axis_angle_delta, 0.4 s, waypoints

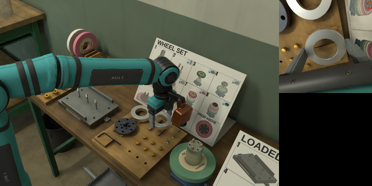R 527 -342 891, 0 0 -100, 93 -36 0, 86. Base. Camera -211 -608 1644, 70 34 -62, 44 -90 0

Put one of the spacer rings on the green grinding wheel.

position: -2.5 -3.0 8.5; rotation: 0.00 0.00 1.00 31.4; gripper: 7.6
base: 0.0 0.0 0.0
